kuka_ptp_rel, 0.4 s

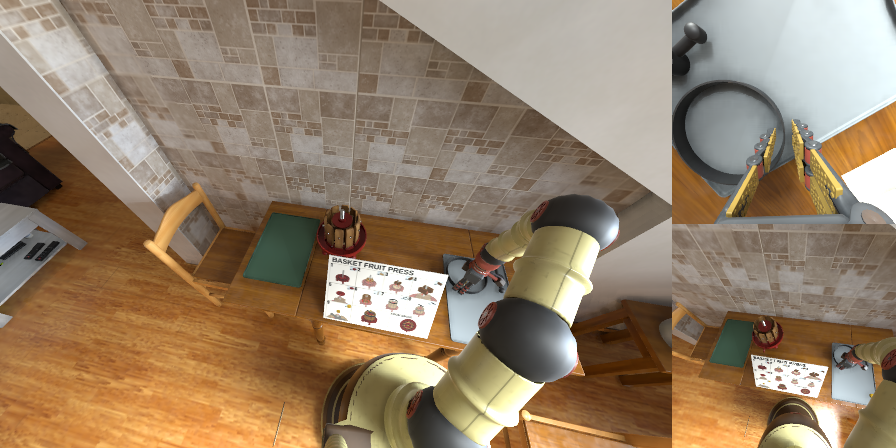R joints 33 41 24 92 0 23 -87, 510 -310 775, -1 0 -100, -81 59 1, 26. Torso joints 265. Base. Camera 54 193 1750, 61 6 -79, 9 -100 0

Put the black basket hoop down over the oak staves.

PTP_REL {A1 0.01, A2 0.15, A3 0.00, A4 -0.14, A5 0.03, A6 0.08, A7 -0.04}
GRIP(0.0)
